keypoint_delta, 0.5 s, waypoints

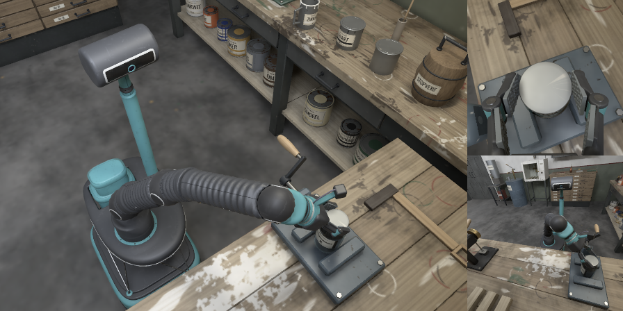R 258 825 442, 73 65 20, 26 0 -97, 59. Camera 990, 0 79 62, 100 0 0

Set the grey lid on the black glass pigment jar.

R500504500503501491498501509
